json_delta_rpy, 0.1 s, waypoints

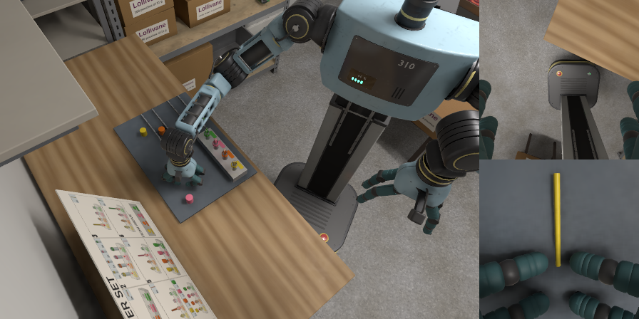R 444 -405 0, 0 0 -100, -36 93 0, 14, tips 19 -15 109, 19 15 109, -19 15 109, -19 -16 109. L 433 127 371, 0 0 -100, 0 -100 0, 112, tips 19 66 131, 19 -66 131, -19 -66 131, -19 66 131. Base. Camera 830 -38 965, -48 -22 -85, -48 88 4

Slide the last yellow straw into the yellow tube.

{"right": {"position": {"x": 0.2, "y": -0.2, "z": -2.1}, "rotation": {"roll": 0.1, "pitch": 0.3, "yaw": 0.5}, "grip": 0.12, "thumb": {"thumb_x": 0.0, "thumb_y": 2.4, "thumb_z": 0.2}, "index": {"index_x": 0.0, "index_y": -1.9, "index_z": 0.2}, "middle": {"middle_x": 0.0, "middle_y": -2.4, "middle_z": 0.2}, "ring": {"ring_x": 0.0, "ring_y": 2.4, "ring_z": 0.1}}, "left": {"position": {"x": 0.6, "y": -0.7, "z": -0.1}}, "base": {"forward": 0.5, "left": 0.7, "turn_left": 0.0}}
